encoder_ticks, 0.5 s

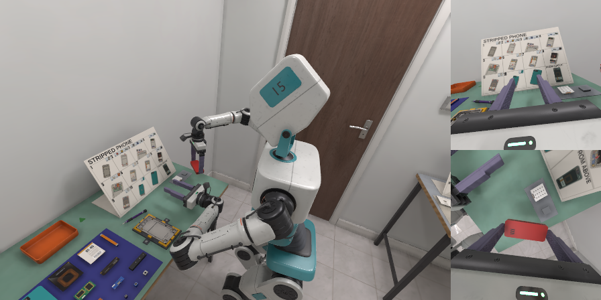R joints 100 35 -97 89 -81 89 7, 507 -176 105, 0 0 -100, 72 -70 0, 113. L joints 57 23 -101 109 -38 -86 -80, 553 23 91, 99 -11 0, -11 -99 0, 60. Torso joints 277. Base. Camera 89 710 807, 24 -82 -51, -94 -33 9
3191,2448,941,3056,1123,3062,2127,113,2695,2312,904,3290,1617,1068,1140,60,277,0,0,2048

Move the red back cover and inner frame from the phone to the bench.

3182,2389,966,2916,1114,3092,1696,103,2694,2312,904,3290,1616,1068,1140,60,276,0,0,2048
